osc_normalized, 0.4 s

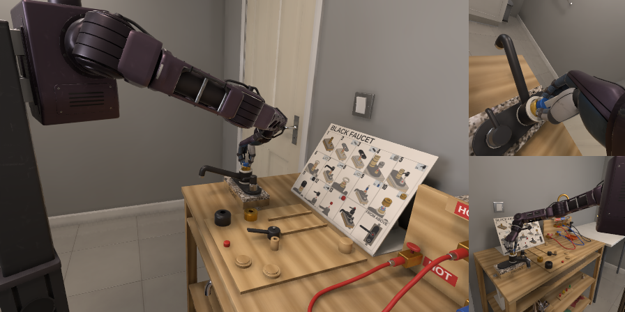R 565 -36 129, -1 3 -100, -8 100 4, 18, tips 13 25 104, 18 55 105, 3 56 105, -11 51 102, -23 52 92. Base. Camera -127 -720 474, 64 70 -31, 74 -67 3

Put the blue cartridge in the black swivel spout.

[0.000, 0.000, 0.000, 0.000, 0.000, 0.000, 0.58, -0.005, -0.087, 0.025, 0.003, 0.044, 0.009, -0.004, 0.039, 0.012, 0.000, 0.007, 0.000, 0.000, 0.006, 0.000, 0.000, 0.000, 0.000]
